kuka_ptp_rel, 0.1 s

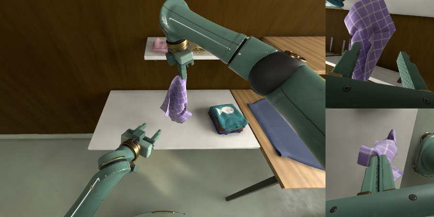R joints 92 4 -74 59 122 -142 -7, 573 -81 1145, 11 -25 -96, -93 -37 0, 2. L joints -5 13 -32 128 9 -55 26, 416 49 989, 82 -42 -39, 45 89 1, 60. Torso joints 409. Base. Head 0 48. Camera 122 0 1444, 67 0 -74, 0 -100 0

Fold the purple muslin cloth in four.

R: GRIP(0.0)
